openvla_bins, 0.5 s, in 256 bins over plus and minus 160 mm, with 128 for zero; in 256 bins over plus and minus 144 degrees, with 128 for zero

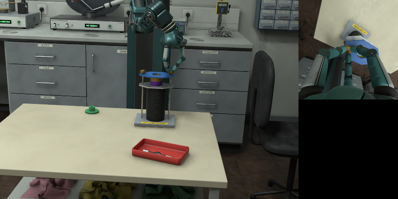R 90 -131 1628, -3 95 30, -100 -5 4, 14, tips 0 -15 152, 13 8 153, -14 8 152. Base. Camera 602, 3 -95 -30

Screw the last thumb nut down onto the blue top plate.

128 122 126 127 151 135 25 128 128 128 128 128 128 128 128 128 128 128 128
